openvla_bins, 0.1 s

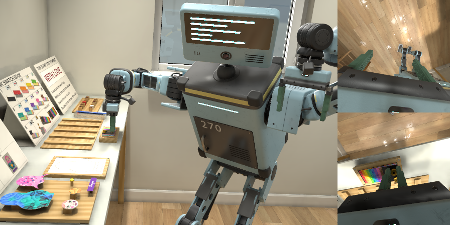R -252 69 1548, -7 96 28, 6 28 -96, 16. L 373 -3 972, -7 96 28, -80 -22 56, 110. Base. Camera 1378, 7 -96 -28

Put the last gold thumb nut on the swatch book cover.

128 130 129 128 128 128 24 128 128 128 128 128 128 255 128 128 128
